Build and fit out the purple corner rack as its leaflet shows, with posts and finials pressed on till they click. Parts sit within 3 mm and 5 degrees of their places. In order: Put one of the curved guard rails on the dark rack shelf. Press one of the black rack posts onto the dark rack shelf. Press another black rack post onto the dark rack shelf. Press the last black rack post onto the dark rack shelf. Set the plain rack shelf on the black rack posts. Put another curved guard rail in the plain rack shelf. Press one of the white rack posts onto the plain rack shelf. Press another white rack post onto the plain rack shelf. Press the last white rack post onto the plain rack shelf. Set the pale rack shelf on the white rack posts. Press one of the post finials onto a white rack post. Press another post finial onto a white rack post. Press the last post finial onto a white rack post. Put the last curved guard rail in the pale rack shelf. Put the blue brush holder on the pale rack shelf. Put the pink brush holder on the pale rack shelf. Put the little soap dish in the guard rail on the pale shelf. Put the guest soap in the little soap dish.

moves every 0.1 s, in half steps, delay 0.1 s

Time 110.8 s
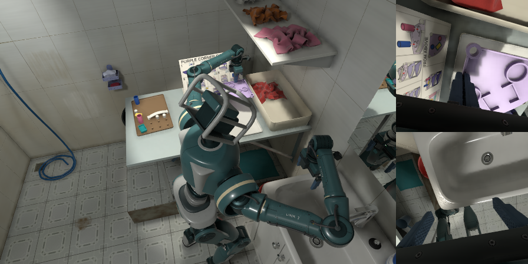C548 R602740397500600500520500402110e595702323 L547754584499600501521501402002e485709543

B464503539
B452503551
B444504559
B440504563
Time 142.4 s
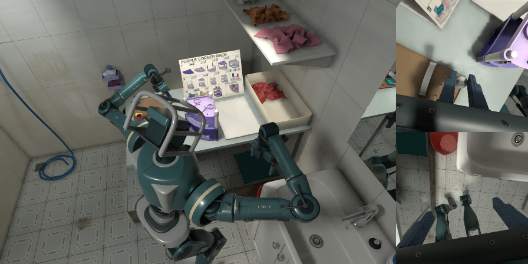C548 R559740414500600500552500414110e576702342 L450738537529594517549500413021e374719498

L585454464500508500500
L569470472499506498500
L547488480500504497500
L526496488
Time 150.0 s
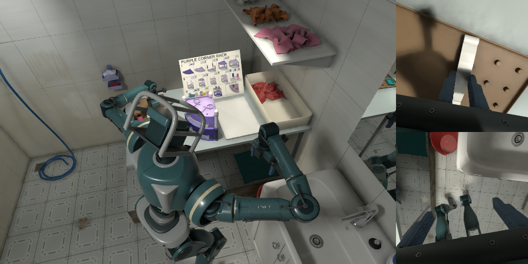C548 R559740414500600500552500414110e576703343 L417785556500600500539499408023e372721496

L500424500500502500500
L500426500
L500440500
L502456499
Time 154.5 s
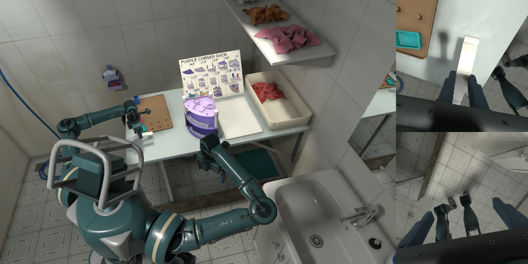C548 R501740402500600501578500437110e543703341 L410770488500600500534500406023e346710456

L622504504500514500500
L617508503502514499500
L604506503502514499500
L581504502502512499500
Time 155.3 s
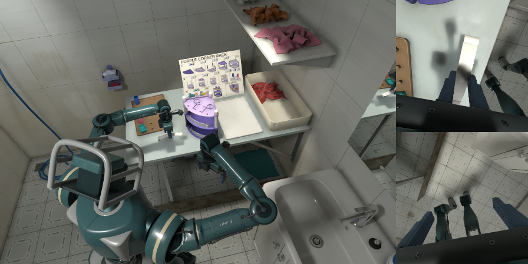C548 R501740402500600501578500437110e543703341 L446772489500600500520500402023e377712458

hold
hold
L498500501510500503500
L498500501524500505500
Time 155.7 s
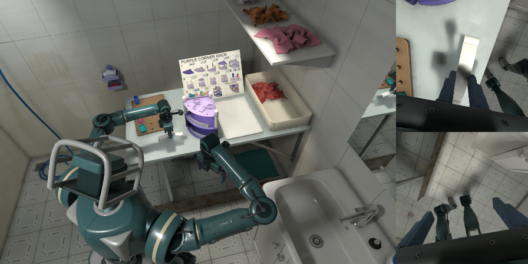C548 R501740402500600501578500437110e543703341 L446772489500600501520501402023e377711458

L498500501538500507500
L500502503547500510500
L500506503557500513500
L500508503561500515500
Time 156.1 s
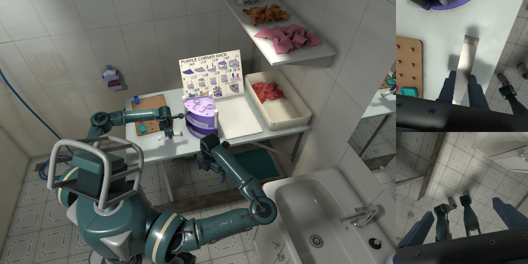C548 R501740402500600501578500437110e543703341 L445772490495597525519525405023e376708458

L498512501562498514500
L500518503562498514500
L498526504558500514500
L498532504554500512500
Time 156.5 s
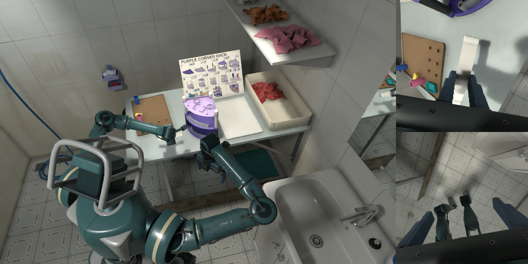C548 R501740402500600501578500437110e543703341 L445776490486571569514570430023e386707456

L498532501547500510500
L500532500540500508500
L500526500531500505500
L500522500521500505500
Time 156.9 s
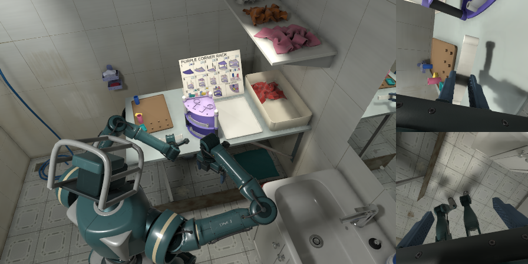C548 R501740402500600501578500437110e543703341 L445783490483544588509590457023e396715454

L500520500511500502500
L500522500504500502500
L500520500
L500516500500500500510
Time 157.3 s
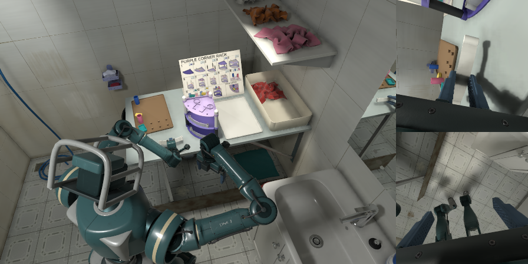C548 R501740402500600501578500437110e543703341 L445787490482537591507593464023e399719453

L500510500
hold
L500500500
hold
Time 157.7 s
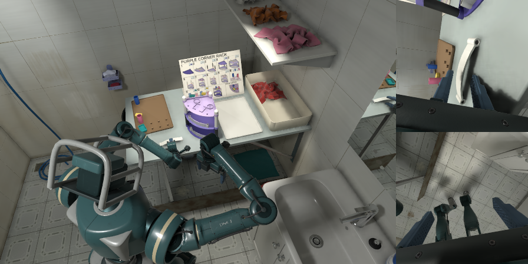C548 R501740402500600501578500437110e543703341 L445789490482537591507593464033e399720453

L500498497
L501496492
L503494488
L503494488
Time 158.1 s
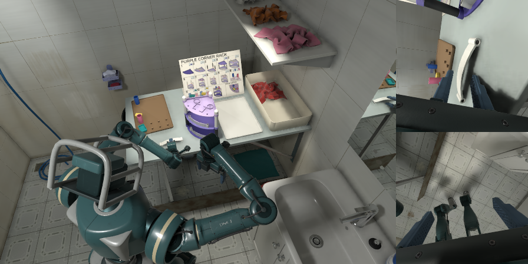C548 R501740402500600501578500437110e543703341 L446788489482537591507593464033e399719452

L503492483
L503490480497500500500
L503484490486500498500e492476503
L500478503474500495500
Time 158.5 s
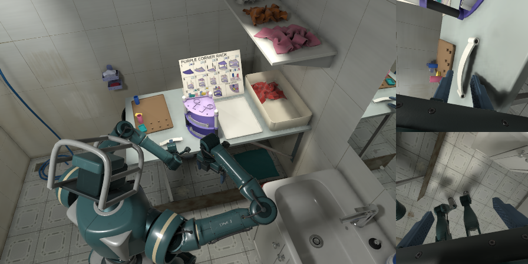C548 R501740402500600501578500437110e543702341 L446786486482539590508592462033e399717453

L497470510456500490500
L496464511442500488500
L498458511432500485500
L500460510425500483500
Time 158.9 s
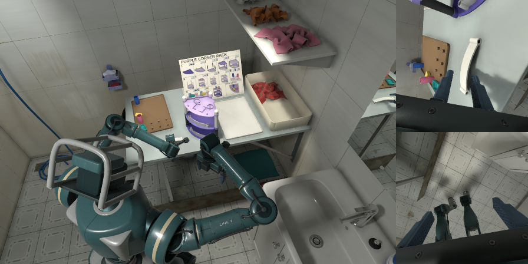C548 R501740402500600501578500437110e543702341 L446780487485564575512577437033e389709456

L502466509421500481500
L502474506423502483500
L501484502434502484500
L502494499449502488500
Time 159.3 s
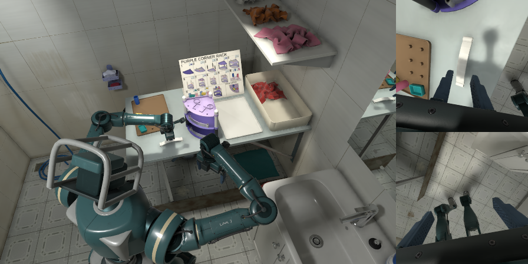C548 R501740402500600501578500437110e543702341 L446773490495597523519524405033e376708458

L502498499465502493500
L500500497479500495500
L500500497490500497500
hold
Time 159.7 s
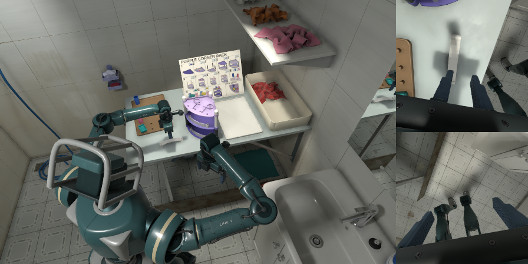C548 R501740402500600501578500437110e543702341 L446772489501600500520500402033e377711458

L500500500
hold
L500502503500500500505
L496510508500496500500
L492520513501494502500
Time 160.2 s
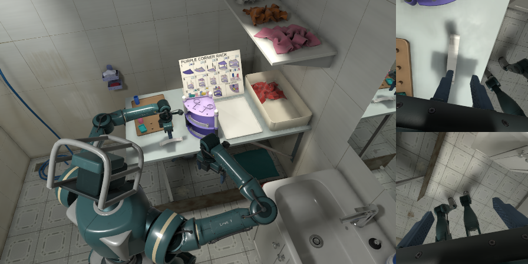C548 R501740402500600501578500437110e543702341 L446772490501600500520500402038e377711458

L491532519501492502500
L491544522500490500500
L493550520500492500500
L495548516500494500500
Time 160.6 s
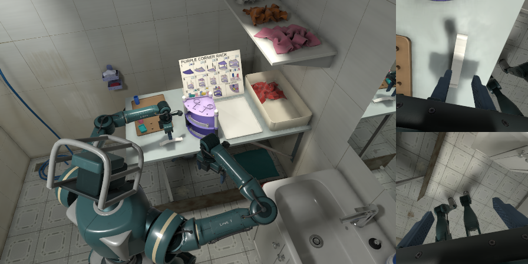C548 R501740402500600501578500437110e543702341 L444780493500600500526500403038e378716458

L497542510
L498536504
L500528500
L500520500
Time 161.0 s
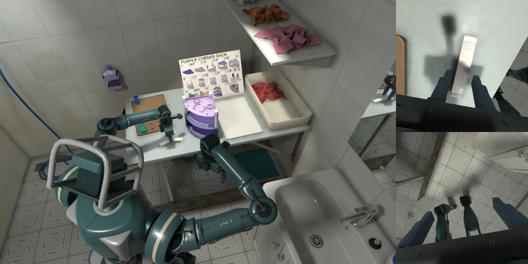C548 R501740402500600501578500437110e543702341 L443789495500600500528500404038e379720458

L500514500
L500508500
hold
L500500500
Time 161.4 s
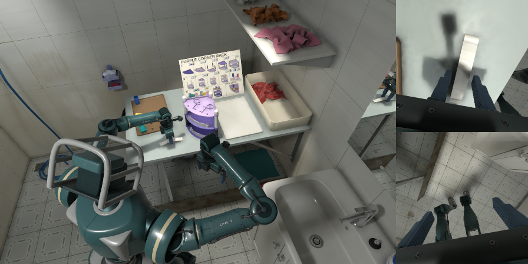C548 R501740402500600501578500437110e543702341 L443791495500600500528500404038e379721458

L500500500500500500462
hold
hold
hold
hold
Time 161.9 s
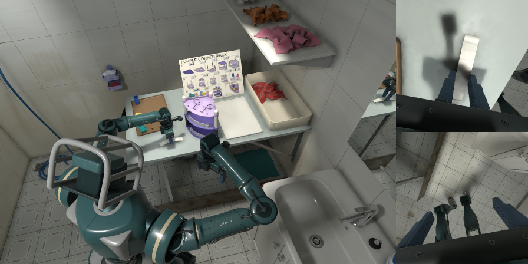C548 R501740402500600501578500437110e543702341 L443791495500600500528500404023e379721458

hold
L500498500
L500492500
L500486500503500500500
L500482497511500502500
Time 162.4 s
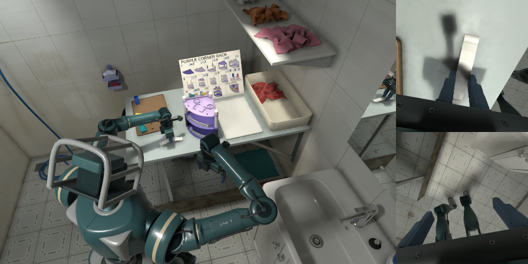C548 R501740402500600501578500437110e543702341 L443790495500600501527501404023e379720458

L499484496521500505500
L501486494528502507500
L502490493532504509500
L502492493536504508500
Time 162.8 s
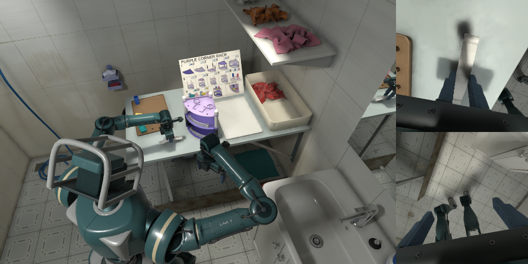C548 R501740402500600501578500437110e543702341 L443787494496598520525520405023e377715459

L502496493539502509500
L501498494539502509500
L501500492537502510500
L501500492537502510500
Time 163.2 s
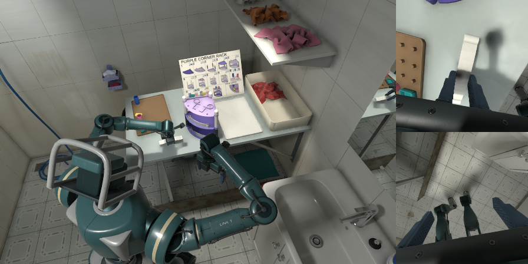C548 R501740402500600501578500437110e543702341 L444786492491588547522547415023e378712458

L502502493538502512500
L502504493538502512500e538492492
L501504494538502512500
L501504494537502510500
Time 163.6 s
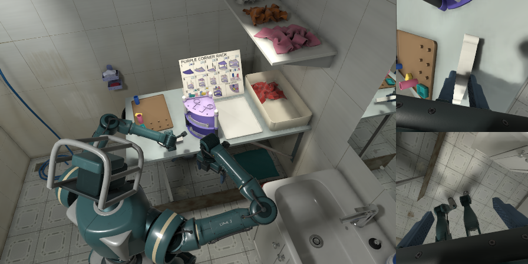C548 R501740402500600501578500437110e543703341 L444787491486571570516571431023e386711457

L500508497534502509500
L500512500532502509500
L498512501526500508500
L500514500519500506500
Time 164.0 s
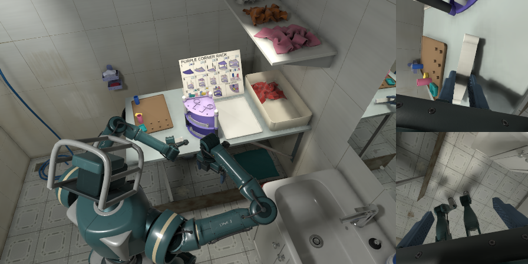C548 R501740402500600501578500437110e543703341 L445788491484554583511584447023e392714455

L500514500512500503500
L500514500
L500510500
hold
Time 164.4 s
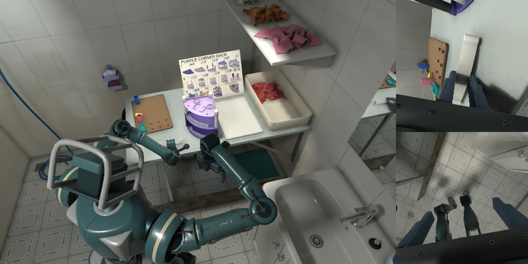C548 R501740402500600501578500437110e543702341 L445791491483546587509589455023e396718454

hold
L500504500
L500502500497500500510
L500500500499500498507
hold
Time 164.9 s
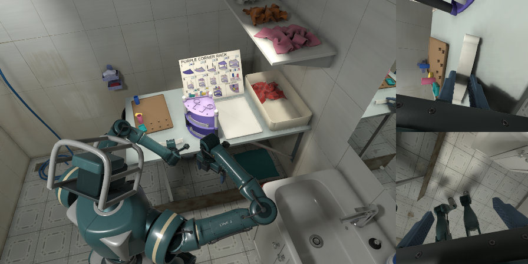C548 R501740402500600501578500437110e543703341 L444790491482546587509589455028e396717454

hold
hold
L500502497
L501500494496500501500
L501500492492500499500
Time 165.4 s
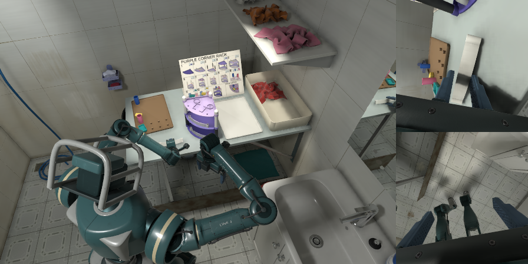C548 R501740402500600501578500437110e543703341 L445790490483547587509588454030e396717454

L503500490488500497500
L503500490479500495500
L501502492474500495500
L501504494470500493500
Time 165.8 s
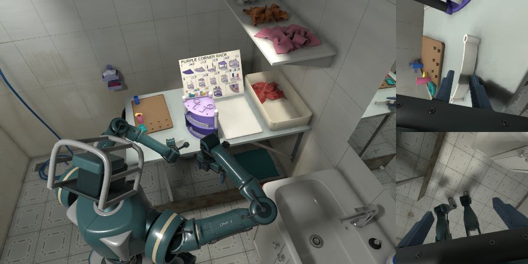C548 R501740402500600501578500437110e543703341 L445790488484559580512581443030e392715455

L501502494465500493500
L502498496462500493500
L502494499461500491500
L500492500463500490500
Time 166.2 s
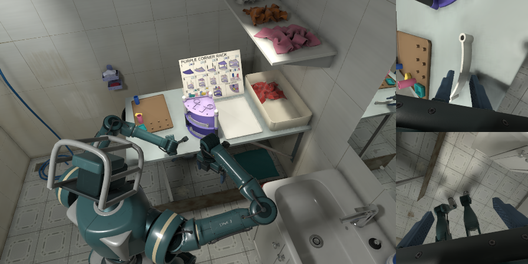C548 R501740402500600501578500437110e543703341 L445790488487578561515562423030e385713457

L500488500464502489500
L502484499468504484500
L503478500472504479500
L503476500474506475500
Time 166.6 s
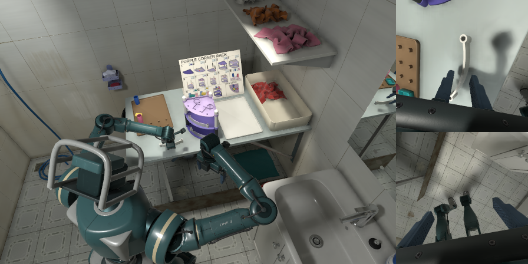C548 R501740402500600501578500437110e543703341 L445786488498591541519541411030e376712458

L504476499474506472488
L503484498473506470500
L503492498474506472500
L504500499475506473500
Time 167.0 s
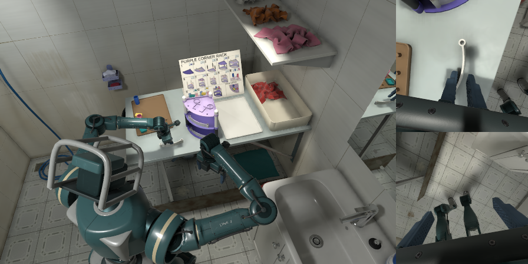C548 R501740402500600501578500437110e543703341 L446783487516596524521521405018e367713459

L504502499478506477500
L502504499483504483500
L500502500488502487500
L502502499492500493500
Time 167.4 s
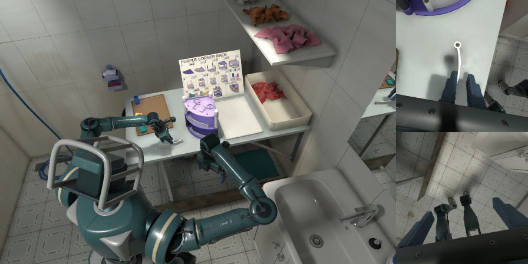C548 R501740402500600501578500437110e543703341 L447783487532594509520502402018e359718459

L500502500496500495500
L502500499
L500500500
hold
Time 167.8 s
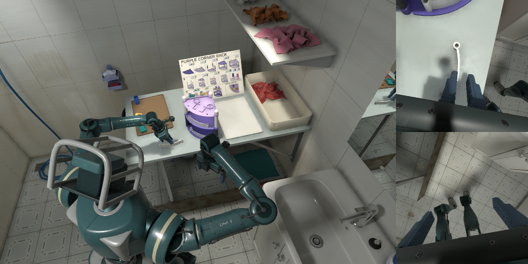C548 R501740402500600501578500437110e543703341 L447783487534594507520500402018e358719459

hold
L498504501496500515500
L495510504494500529500
L494514505492498536500
L492516503493498538500
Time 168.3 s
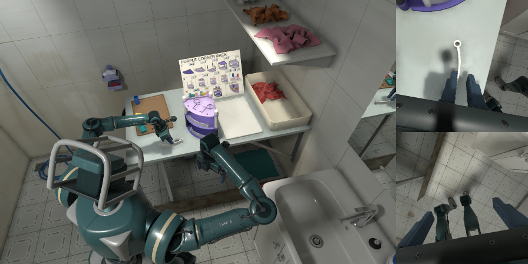C548 R501740402500600501578500437110e543703341 L446785488521598504520500402018e367718459

L492518503494498532500
L497518502495500524500
L497522502
L498522501
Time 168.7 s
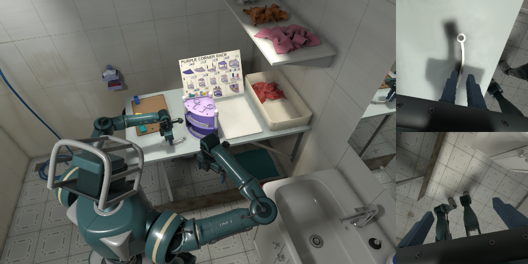C548 R501740402500600501578500437110e543703341 L445789488501600500521500402018e377718459

L497518500
L500512500500500500482
Le506494501
L502502499
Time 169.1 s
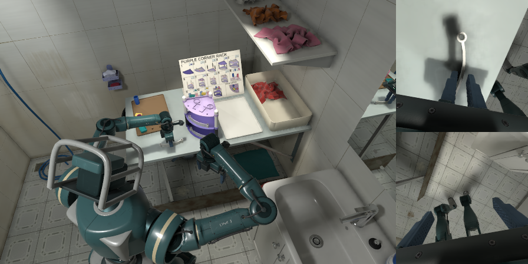C548 R501740402500600501578500437110e543703341 L444792488500600500521500402012e378719458

hold
hold
hold
hold
L500494500
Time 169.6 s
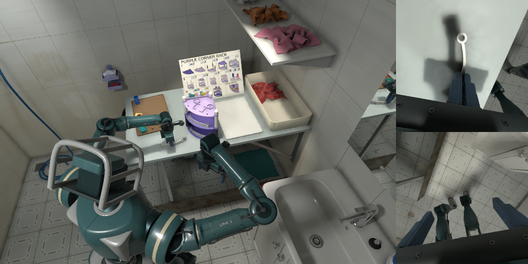C548 R501740402500600501578500437110e543703341 L445792488500600500521500402003e378719458

L500486500500502500500
L500482500500518500500
L500482500500540500500
L501484502500568500500
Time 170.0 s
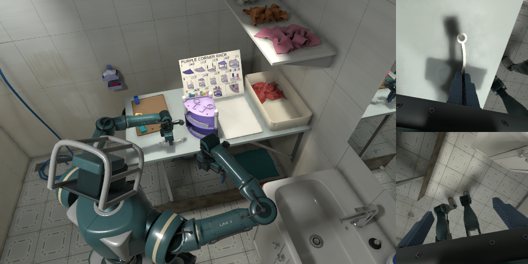C548 R501740402500600501578500437110e543703341 L444789488500600500507500400003e377717459

L501486502502592499500
L501490502503606500500
L498494501501612502500
L501496502500614500500
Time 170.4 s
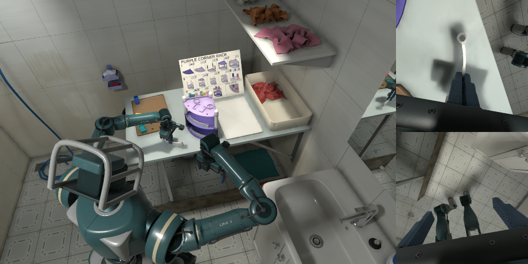C548 R501740402500600501578500437110e543703341 L445787489500600500438500421003e377717459

L501498502500614500500
L498498501501612502500
L498496501501610504500e506494498
L501496502501606512500
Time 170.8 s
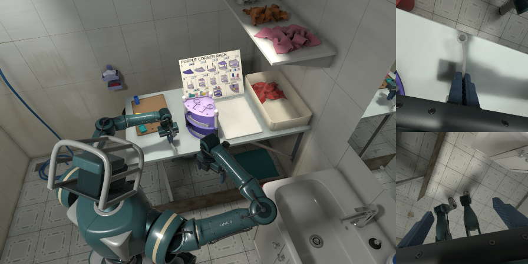C548 R501740402500600501578500437110e543703341 L444786489499600500400499492003e378718458

L501496502503600518500
L498498501508594524500
L498498504516586528500
L498498504524580532500
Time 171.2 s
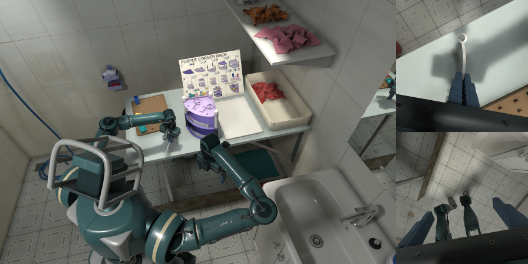C548 R501740402500600501578500437110e543703341 L444785489485598511420481557003e384716457

L498498504532572533500
L500496503541564532500
L500498503547556530500
L499500506552546526500
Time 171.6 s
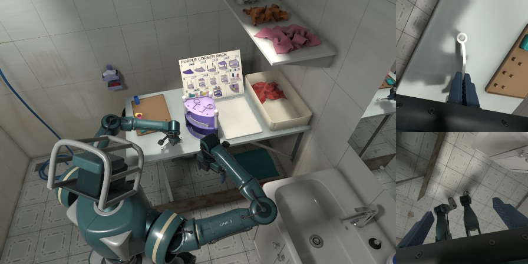C548 R501740402500600501578500437110e543703341 L444785490477585548462447576003e387711456

L499500506554540522500
L498502504553530518500
L500502503551520515500
L500504503544510512500
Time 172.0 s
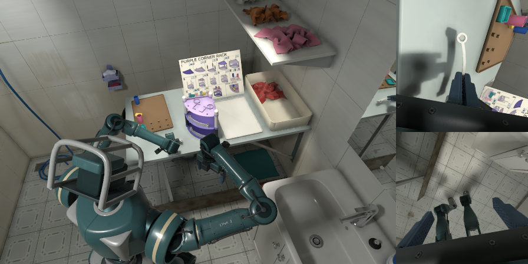C548 R501740402500600501578500437110e543703341 L444785491482557580488418555003e393710454

L501508502536504508500
L500512500526500505500
L500512500517498503500
L500510500508500501500
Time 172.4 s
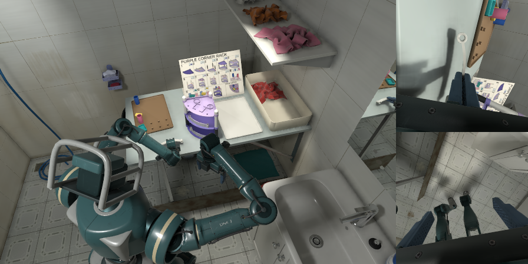C548 R501740402500600501578500437110e543703341 L444787491481538591492408537003e400715452

L500510500
hold
L500504500
L500502500
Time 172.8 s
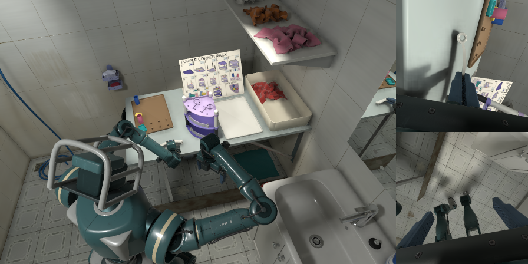C548 R501740402500600501578500437110e543703341 L445789491482537591493407536003e401716452

hold
hold
L500500500500500500527
hold
hold
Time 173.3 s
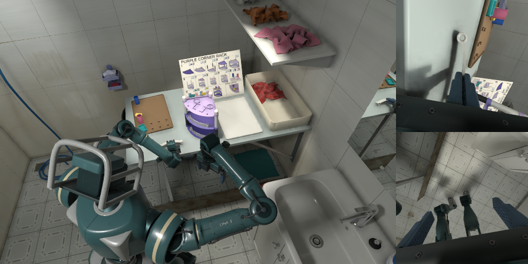C548 R501740402500600501578500437110e543703341 L445789491482537591493407536011e401716452

hold
hold
hold
hold
L499500496
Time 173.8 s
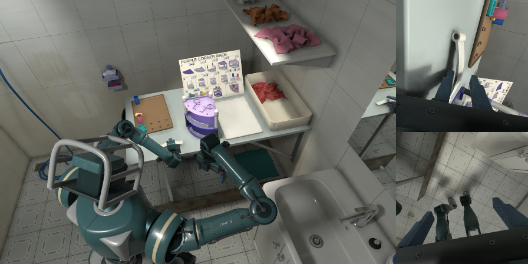C548 R501740402500600501578500437110e543703341 L445789491482537591493407536030e401716452

L502498489
L504496485
L505498479
L505500476
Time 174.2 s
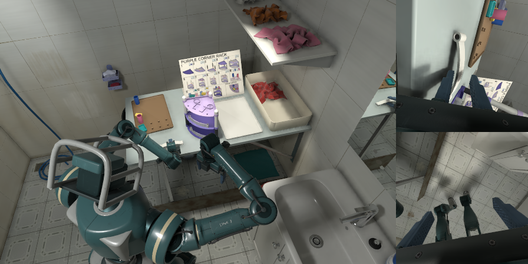C548 R501740402500600501578500437110e543703341 L445788488482537591493407536030e402716451

L506498478497500500500
L503486488492500499500
L499476496485500496500
L498470501474496495500
